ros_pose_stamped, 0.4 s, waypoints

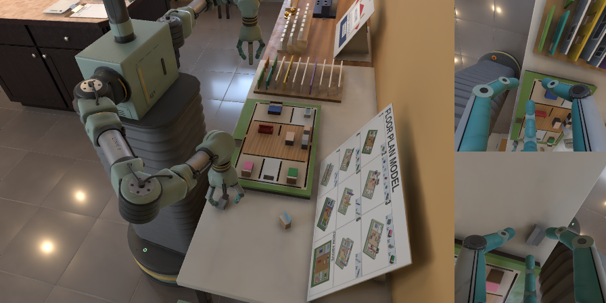R 402 -177 51, 0 0 -100, -100 3 0, 59, tips 0 -37 146, 32 18 146, -32 18 147. L 280 429 210, 0 0 -100, 64 77 0, 44, tips 0 30 147, 26 -15 146, -26 -15 147. Base. Camera 726 -774 928, -32 64 -70, 92 38 -8
right_pose: {position: {x: 0.4021, y: -0.1767, z: 0.0507}, orientation: {x: -0.695, y: 0.719, z: 0.000, w: 0.001}}
right_gripper: {position: 0.0585}
right_thumb: {thumb_x: 0.0000, thumb_y: -0.0372, thumb_z: 0.1464}
right_index: {index_x: 0.0324, index_y: 0.0184, index_z: 0.1462}
right_middle: {middle_x: -0.0325, middle_y: 0.0184, middle_z: 0.1466}
left_pose: {position: {x: 0.2797, y: 0.4292, z: 0.2098}, orientation: {x: -0.339, y: -0.941, z: 0.001, w: 0.001}}
left_gripper: {position: 0.0437}
left_thumb: {thumb_x: 0.0000, thumb_y: 0.0303, thumb_z: 0.1469}
left_index: {index_x: 0.0259, index_y: -0.0147, index_z: 0.1464}
left_middle: {middle_x: -0.0257, middle_y: -0.0146, middle_z: 0.1466}
base: {forward: 0.0000, left: 0.0000, turn_left: 0.000}

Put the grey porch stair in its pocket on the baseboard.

right_pose: {position: {x: 0.4020, y: -0.1770, z: 0.0337}, orientation: {x: -0.694, y: 0.720, z: -0.001, w: 0.000}}
right_gripper: {position: 0.0582}
right_thumb: {thumb_x: 0.0000, thumb_y: -0.0367, thumb_z: 0.1465}
right_index: {index_x: 0.0322, index_y: 0.0184, index_z: 0.1463}
right_middle: {middle_x: -0.0323, middle_y: 0.0183, middle_z: 0.1458}
left_pose: {position: {x: 0.2794, y: 0.4291, z: 0.2099}, orientation: {x: -0.339, y: -0.941, z: 0.001, w: 0.001}}
left_gripper: {position: 0.0438}
left_index: {index_x: 0.0262, index_y: -0.0148, index_z: 0.1465}
left_middle: {middle_x: -0.0256, middle_y: -0.0145, middle_z: 0.1467}
base: {forward: 0.0000, left: 0.0001, turn_left: 0.000}
